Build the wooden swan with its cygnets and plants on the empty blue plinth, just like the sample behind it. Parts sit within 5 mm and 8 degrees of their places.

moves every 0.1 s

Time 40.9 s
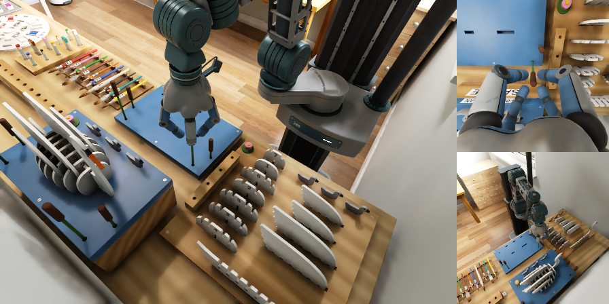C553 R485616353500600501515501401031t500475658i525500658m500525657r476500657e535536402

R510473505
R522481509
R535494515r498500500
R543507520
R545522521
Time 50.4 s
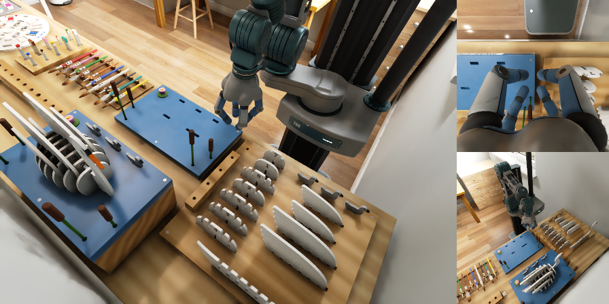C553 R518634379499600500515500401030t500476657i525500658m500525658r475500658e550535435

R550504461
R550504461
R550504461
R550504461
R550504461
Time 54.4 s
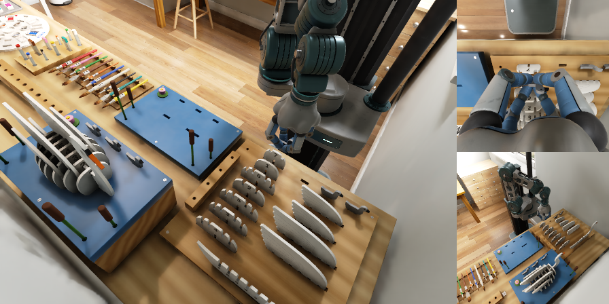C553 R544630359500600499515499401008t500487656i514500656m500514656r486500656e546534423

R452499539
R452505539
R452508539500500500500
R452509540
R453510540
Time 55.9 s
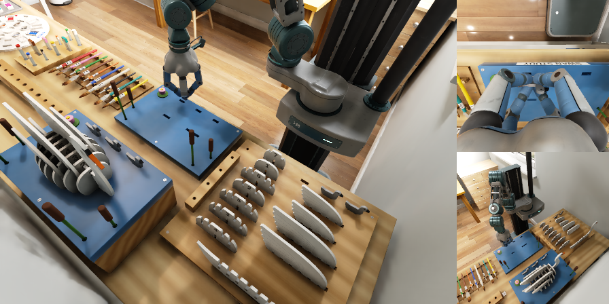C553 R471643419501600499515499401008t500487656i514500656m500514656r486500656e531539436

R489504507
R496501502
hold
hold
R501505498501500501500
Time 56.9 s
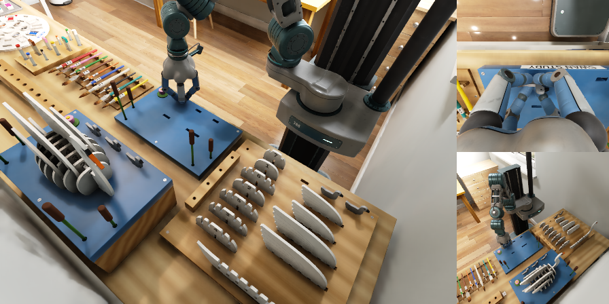C553 R470649420499600502515502401008t500487656i514500656m500514656r486500656e527541434

R500503499
R500501499
hold
hold
Rt500506497i491499495m500491495r510499495
Rt500501500i500500499m500501500r501500500
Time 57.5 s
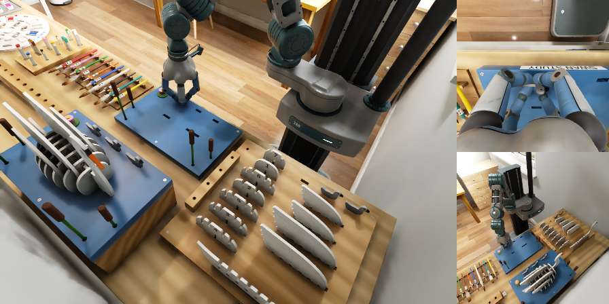C553 R470650420498600502515502401008t500486656i514500656m500514656r486500656e526541434

Rt500498500i502500500m500502500r498500500
Rt500496500i504500500m500504500r496500500
Rt500492500i507500501m500507500r492500500
Rt500491501i509500501m500509501r491500501
Rt500492501i508500501m500507501r493500501
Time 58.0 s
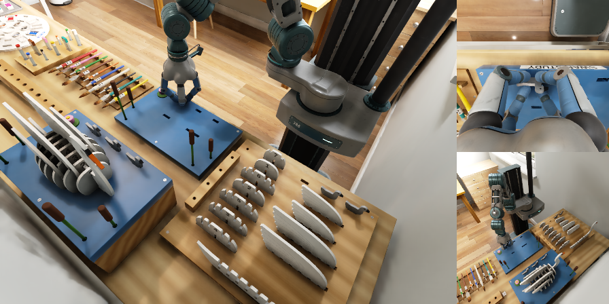C553 R470650419498600502515502401024t500478657i521500657m500521656r479500657e526541434

Rt500497501i504500501r497500501
R500495501
R500486500
R501479499
R503477498
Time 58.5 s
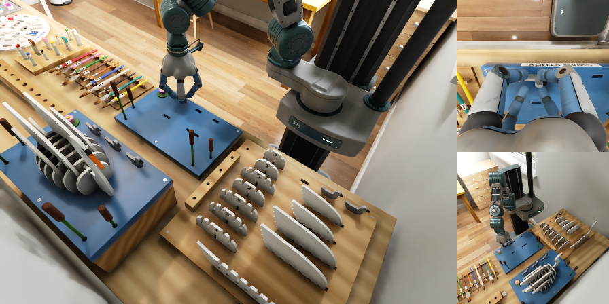C553 R470645419498600501515502401031t500475658i525500658m500525657r476500658e529540435

R508479493
R518483485
R529484476
R537482469
R542483464e528494504
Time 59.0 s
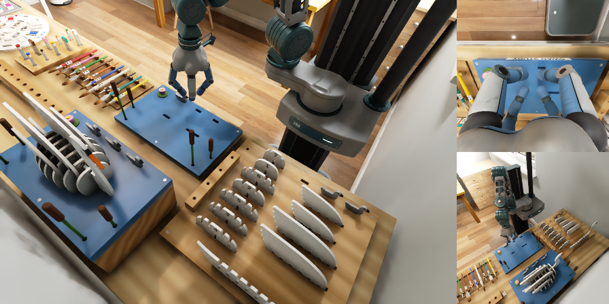C553 R482635410498600502515502401031t500475658i525500658m500525657r476500658e541536435

R544486462
R546492462
R546499461
R547503461
R548505462
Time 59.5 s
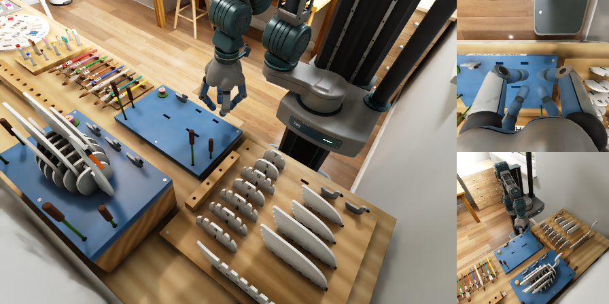C553 R506631390497600502515502401031t500475658i525500658m500525657r476500658e551534437

R548506462499500498500
R547506462
R547506462
R548505462
R548505463
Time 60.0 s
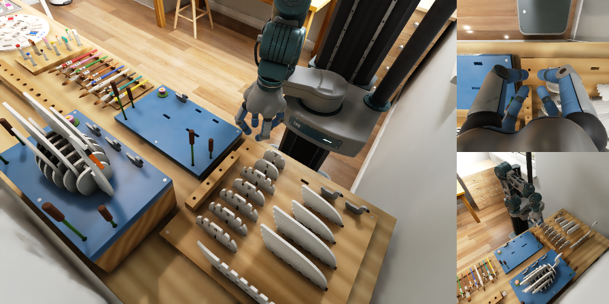C553 R532634370498600501515501401031t500475658i525500658m500525657r476500658e548535431

R548505463499499499500
R548504462
R548504462
R548504462
R548504463
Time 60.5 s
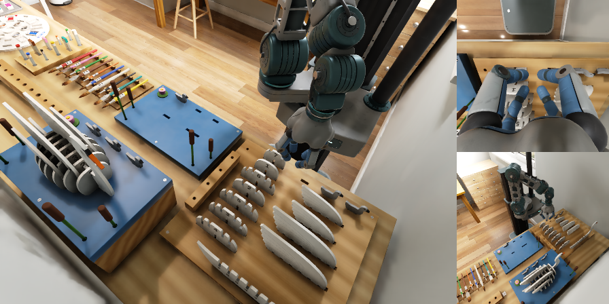C553 R558637350499600501515501401031t500475658i525500658m500525657r476500658e546535410

R546504464499500499500e514505459
R543504466e517507462
R536504473
R526504479
R515503487
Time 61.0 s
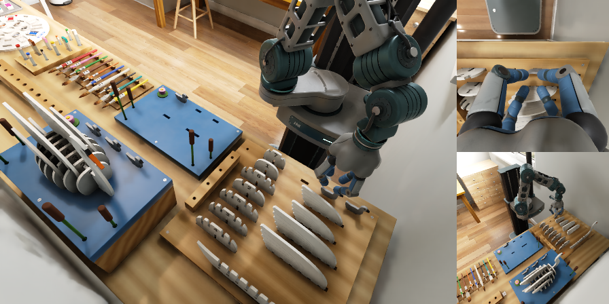C553 R579639334499600501515501401031t500475658i525500658m500525657r476500658e554537391

hold
hold
hold
hold
hold
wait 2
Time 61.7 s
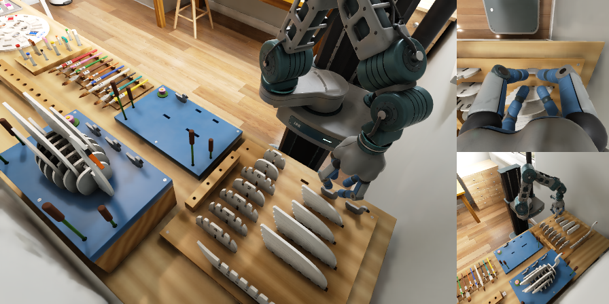C553 R581639333500600500516500401031t500475658i525500658m500525657r476500658e555538390

R500508501
R500516501
R500524501
R500528500
R500522500
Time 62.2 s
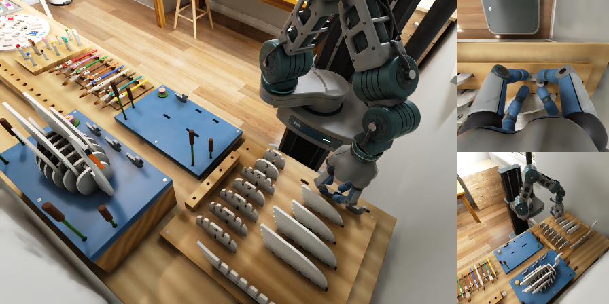C553 R581649333500600500516500401031t500475658i525500658m500525657r476500658e557539385

R500512500t500506500i494500500m500495500r506500500
Rt500512500i488500500m500489500r511500500
Rm500489500
R500500500t500504498i493500497m500494498r507500497
Rt500508495i487500492m500487493r514500492
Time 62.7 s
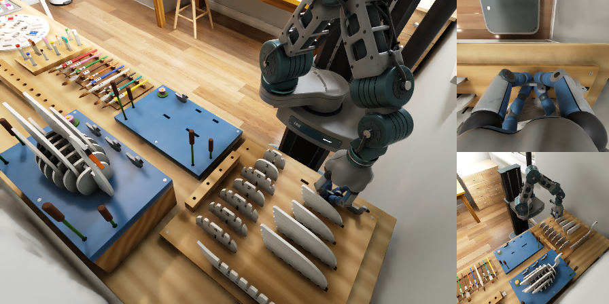C553 R581652333500600500516500401012t500485658i516500658m500516658r484500658e558540384

Rt500513492i481500488m500481488r521500487
R500499500t500513493i481500489m500481489
R500492500
R499484501r519500489
R492483505
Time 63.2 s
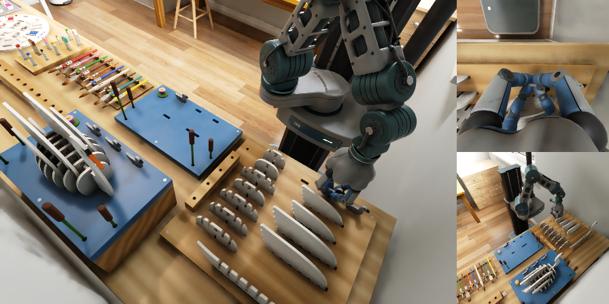C553 R581648333500600500516500401008t500487656i513500656m500514656r487500656e557539386

R482486510
R469487516
R459485522
R452484526
R449483527
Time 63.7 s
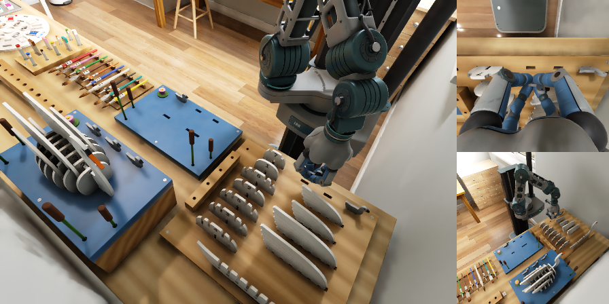C553 R563640343500600499515499401008t500487656i513500656m500514656r487500656e548536402

R449485528
R449487530
R451492534
R454498538
R456503541
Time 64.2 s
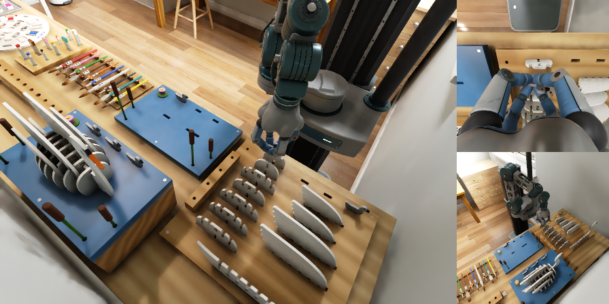C553 R536635360500600499516499401008t500487656i513500656m500514656r487500656e546534422

R457506543
R458507543
R458508543
R458508543
R457507542i483499491r519499489
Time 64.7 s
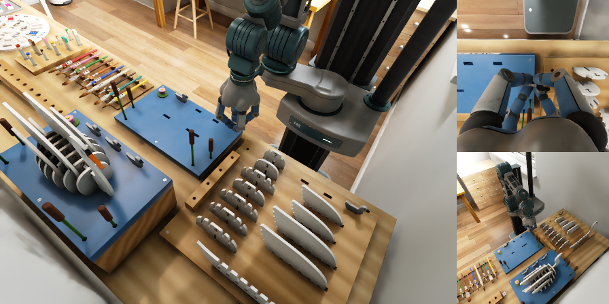C553 R513639383500600500516500401008t500487656i513500656m500514656r487500656e548534432

R457506542i483499491r519499489
R457506541i483499490r519499489e487504505
R459507539i483499490r519499489
R462507536i483499490r519499489
R470506526i483498490r519498489
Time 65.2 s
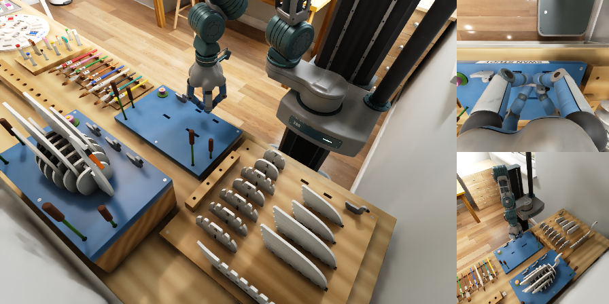C553 R490642404500600500516500401008t500487656i513500656m500514656r487500656e541536434

R481505517i483498490r519498489
R491503508i483498490r519498489
R497501502500500500500i483498490r519498489
Ri483498490r519498489
Ri483498490r519498489
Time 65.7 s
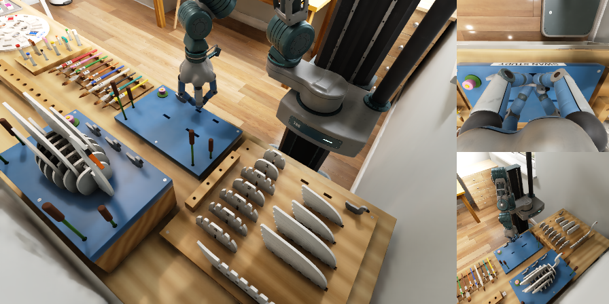C553 R485644409500600500516500401008t500487656i513500656m500514656r487500656e538537435

Ri483498490r519498489
Ri483498490r519498489
R500500499i483498490r519498489
R501500499i483498490r519498489
Ri483498490r519498489
Ri483498490r519498489
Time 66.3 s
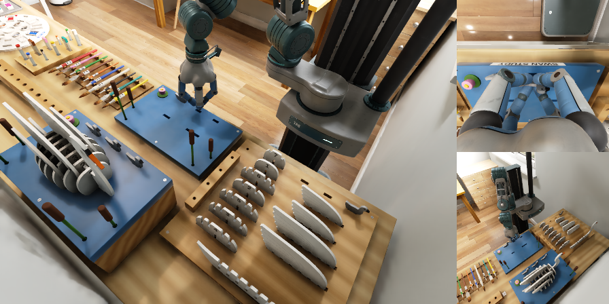C553 R485644409500600500516500401008t500487656i513500656m500514656r487500656e538537434

Ri483498490r519498489
Ri483498490r519498489
R499502500501500500500i483498490r519498489
R499506500501500501500i483497490r519498489
R499509500501500501500i483497490r519497489
R500511500i483497490r519497489
R500510500i483497490r519497489
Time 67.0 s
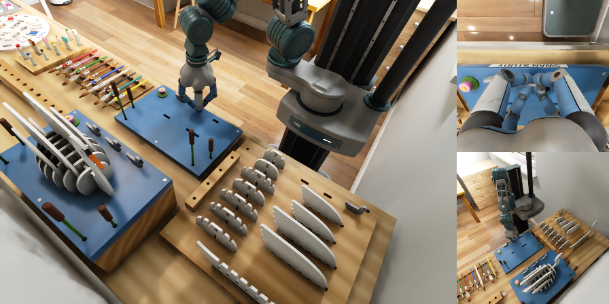C553 R485647409499600501516501401008t500487656i513500656m500514656r487500656e536538433

R500508500i483497490r519497489
R500505500i483497490r519497489
Ri483497490r519497489
Ri483497490r519497489
Ri483497490r519497489
Ri483497490r519497489
Rt500506497i491498495m500491495r510498495
Rt500500501i501500500m500501500r500500501
Rt500498500i502500500m500502500r498500500
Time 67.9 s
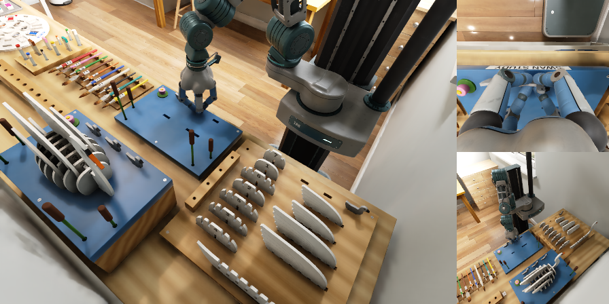C553 R484650409499600501516501401010t500486656i514500656m500515656r486500656e535538432

Rt500496500i504500500m500504500r496500500
Rt500492499i507500500m500507500r492500499
Rt500491500i509500501m500509501r491500500
Rt500493501m500506501
Rt500497501i504500501m500503501r497500501
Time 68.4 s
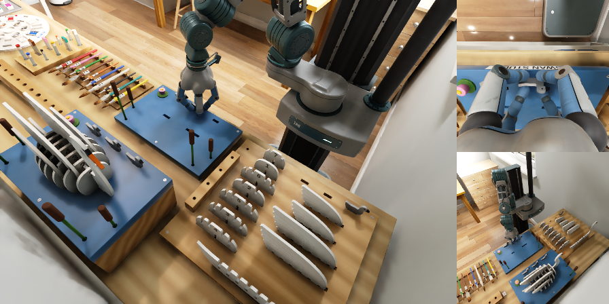C553 R484650409499600501516501401029t500476656i523500657m500524657r476500657e535538432

R500495500r499500501
R500486500
R501480499
R502478498
R508480493
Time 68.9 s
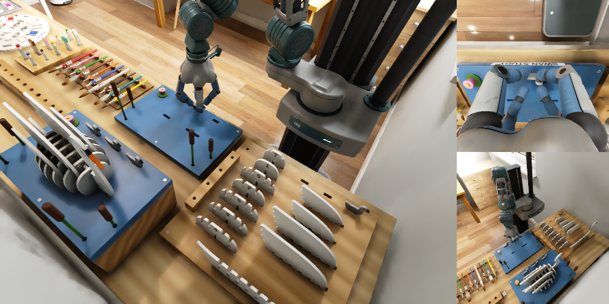C553 R485642409499600501516501401030t500475657i525500657m500524657r475500657e539537434

R518484485
R529487476
R537487468
R543487464
R545488462
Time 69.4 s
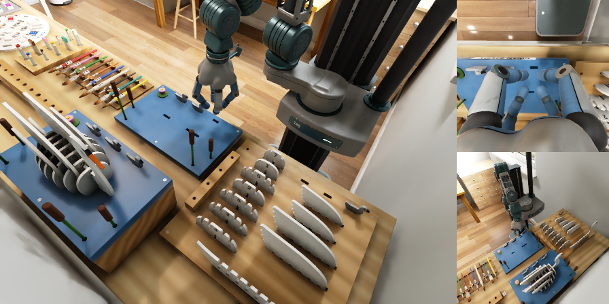C553 R501634395499600501516501401030t500475657i525500657m500524657r475500657e550534436

R546492462
R546496462
R547499463
R547502463
R548504463
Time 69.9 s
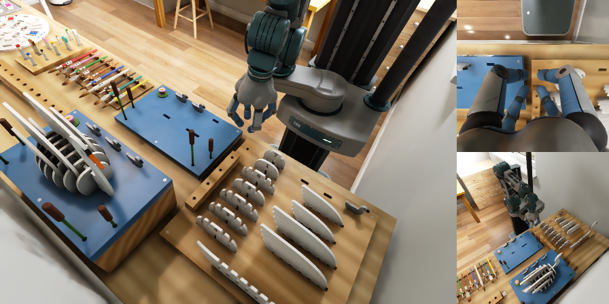C553 R526632376499600501516501401030t500475657i525500657m500524657r475500657e550535435

R548505462
R547505462
R547505462499500499500
R547505462
R548505462e505501457
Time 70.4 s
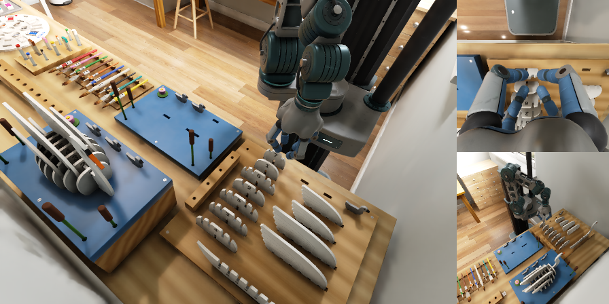C553 R552635356499600501515501401030t500475657i525500657m500524657r475500657e545534418

R548505462
R547504464
R546503461
R546504462
R545504464499500499500
